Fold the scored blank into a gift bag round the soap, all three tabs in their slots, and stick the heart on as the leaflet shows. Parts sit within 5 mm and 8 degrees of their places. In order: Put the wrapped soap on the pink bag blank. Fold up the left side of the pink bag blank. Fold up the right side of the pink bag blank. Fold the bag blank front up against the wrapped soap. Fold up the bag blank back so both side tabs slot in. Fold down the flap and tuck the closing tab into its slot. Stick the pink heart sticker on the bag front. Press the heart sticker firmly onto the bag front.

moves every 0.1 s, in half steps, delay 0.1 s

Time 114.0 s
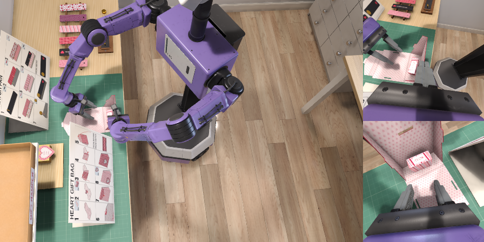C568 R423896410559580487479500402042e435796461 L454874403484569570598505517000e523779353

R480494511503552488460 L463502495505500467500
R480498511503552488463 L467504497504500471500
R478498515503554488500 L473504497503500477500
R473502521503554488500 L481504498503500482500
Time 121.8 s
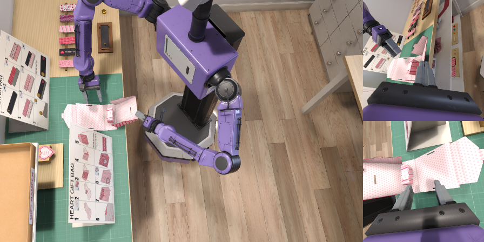C568 R427885420512585450401505485056e435765485 L480889409432539562556583509000e576825332

R595524467502508510500 L520536498494498530500
R591528471504508506500 L517530496496498524500
R568522479 L512524497497498518500
L508518497497498512500
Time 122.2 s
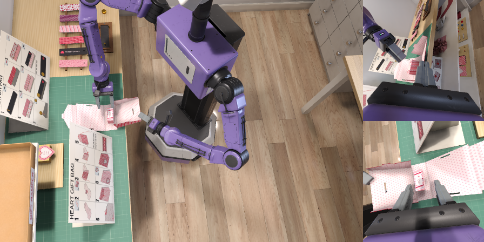C568 R442888414506587450401501489056e431771489 L483894409426529560541591506000e589839341

R515504496499502502500 L505512498
hold
hold
hold
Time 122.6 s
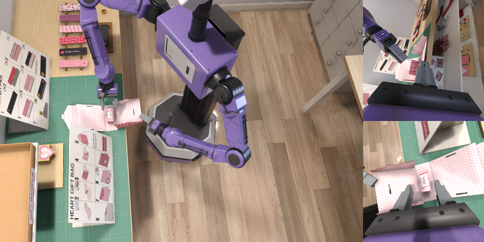C568 R445889413504587450400500490056e430775490 L484896408424527560537593506000e593842344

L500502500500500500500
hold
L500500500
hold
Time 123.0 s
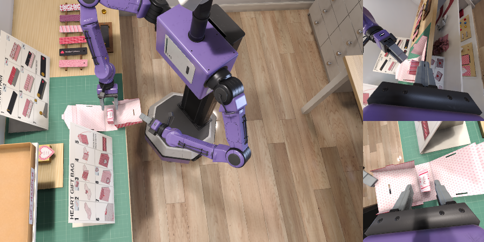C568 R445889413504587450400500490056e430775491 L484896408424526560537593506000e593842345

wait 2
R499516493500502500500
R499534487
R499546482501504498500
R500548480
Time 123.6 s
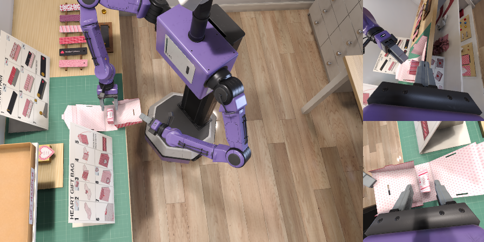C568 R445892412504587450400500491056e428779489 L484896408424526560537593506000e593842345

R499544478500502500500
R501540478
R503528484
R502516490
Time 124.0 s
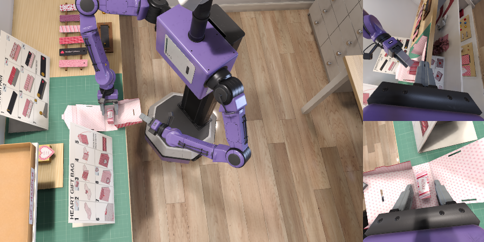C568 R445898409504587450400500492056e428785487 L484896408424526560537593506000e593842344

hold
hold
hold
R500500500500500500492
